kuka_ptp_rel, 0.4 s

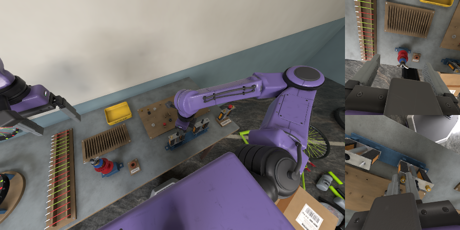R joints 118 67 61 142 -56 -96 -115, 327 -200 118, -1 0 -100, -58 81 1, 16. L joints 161 35 36 107 -11 -96 69, 443 201 312, 0 0 -100, 0 -100 0, 94. Torso joints 743. Base. Head -27 55. Camera 115 -33 621, 52 -26 -82, -45 -89 0

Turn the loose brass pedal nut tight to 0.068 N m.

R: PTP_REL {A1 0.01, A2 -0.05, A3 -0.03, A4 -0.04, A5 -0.02, A6 0.02, A7 -0.14}
R: GRIP(0.3)
